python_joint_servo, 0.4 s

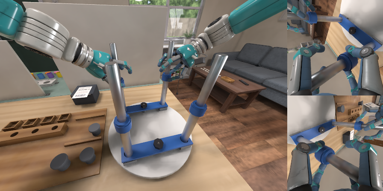R joints 88 53 -115 82 -1 34 125, 531 -154 1012, 10 75 -65, 76 37 54, 64, tips 0 -39 123, 39 0 123, 0 39 123, -38 0 123. L joints 89 42 -108 101 25 -16 123, 516 24 1011, 43 -63 -65, -85 -3 -53, 64, tips 0 39 123, 39 0 123, 0 -38 123, -39 0 123. Torso joints 559. Base. Head -8 36. Camera 163 -12 1169, 80 -11 -59, -14 -99 0
right.servo_j([1.543, 0.923, -2.016, 1.436, -0.026, 0.587, 2.173])
right.gripper.move(0.064)
right.move_thumb(0.000, -0.039, 0.123)
right.move_index(0.039, 0.000, 0.123)
right.move_middle(0.000, 0.039, 0.123)
right.move_ring(-0.038, 0.000, 0.123)
left.servo_j([1.558, 0.731, -1.888, 1.767, 0.439, -0.285, 2.141])
left.gripper.move(0.064)
left.move_thumb(0.000, 0.039, 0.123)
left.move_index(0.039, 0.000, 0.123)
left.move_middle(0.000, -0.038, 0.123)
left.move_ring(-0.039, 0.000, 0.123)
torso.move(0.559)
base.move(0.000, 0.000, 0.000)
head.move(-0.138, 0.629)

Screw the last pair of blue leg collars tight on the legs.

right.servo_j([1.502, 0.766, -1.979, 1.084, -0.114, 1.066, 2.002])
right.move_index(0.038, 0.000, 0.123)
right.move_middle(0.000, 0.038, 0.123)
right.move_ring(-0.039, 0.000, 0.123)
left.servo_j([1.447, 0.656, -1.718, 1.872, 0.395, -0.869, 2.403])
left.move_index(0.038, 0.000, 0.123)
